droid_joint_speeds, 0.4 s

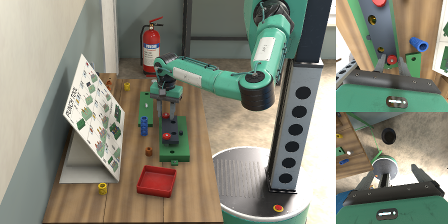R joints 113 54 -92 118 -71 98 -115, 477 -242 336, 0 0 -100, 0 -100 0, 110. L joints 48 76 -61 120 76 -84 118, 447 403 72, 0 0 -100, 97 -25 0, 36. Torso joints 651. Base. Camera 346 1793 962, 6 -84 -53, -100 -8 2

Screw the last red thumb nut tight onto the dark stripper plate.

[0.00, 0.00, 0.00, 0.00, 0.00, 0.00, 0.00, 0.00, 0.00, -0.01, 0.00, -0.01, 0.01, -0.01, 1.14, 1.00, 0.001, 0.000, 0.000, 0.000]
